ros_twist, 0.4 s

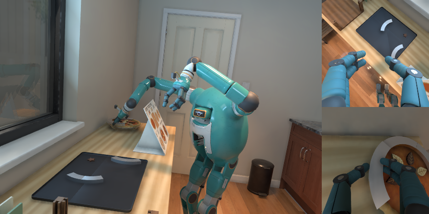R 524 -489 65, 20 -65 -74, -72 -61 34, 25, tips 0 -22 145, 12 19 146, -12 23 147. L 576 239 336, 54 4 -84, 6 -100 -1, 44, tips 0 31 145, 12 -30 146, -12 -30 147. Base. Camera 1170 1050 496, -55 -82 -17, -83 54 10

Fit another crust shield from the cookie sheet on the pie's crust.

right_twist: {linear: {x: -0.001, y: -0.008, z: -0.014}, angular: {x: 0.15, y: -0.28, z: -0.04}}
right_gripper: {position: 0.010}
right_thumb: {thumb_x: 0.000, thumb_y: 0.000, thumb_z: 0.000}
right_index: {index_x: 0.000, index_y: 0.000, index_z: 0.000}
right_middle: {middle_x: 0.000, middle_y: 0.000, middle_z: 0.000}
left_twist: {linear: {x: 0.000, y: 0.000, z: 0.000}, angular: {x: 0.00, y: 0.00, z: 0.00}}
left_gripper: {position: 0.043}
left_thumb: {thumb_x: 0.000, thumb_y: 0.000, thumb_z: 0.000}
left_index: {index_x: 0.000, index_y: 0.000, index_z: 0.000}
left_middle: {middle_x: 0.000, middle_y: 0.000, middle_z: 0.000}
cmd_vel: {linear: {x: 0.000, y: 0.000}, angular: {z: 0.000}}
